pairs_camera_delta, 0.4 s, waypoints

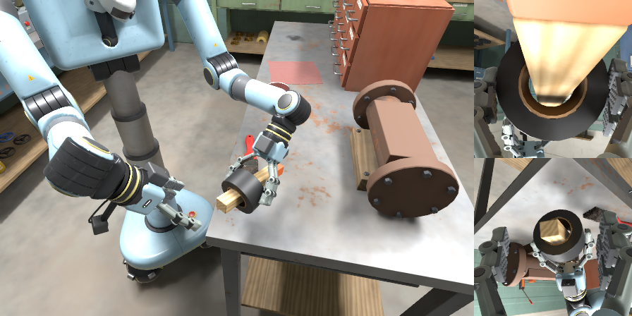R -104 101 557, 49 39 78, -53 -58 62, 84. L 20 81 665, -49 87 6, 74 46 -50, 96. Camera 1480, -1 -72 -69

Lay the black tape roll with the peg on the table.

R: position x=-8 y=-7 z=-12 rotation rx=+0.1 ry=-0.1 rz=-0.1 grip=-1 | L: position x=+57 y=-46 z=+51 rotation rx=+0.4 ry=-22.0 rz=-20.9 grip=-10
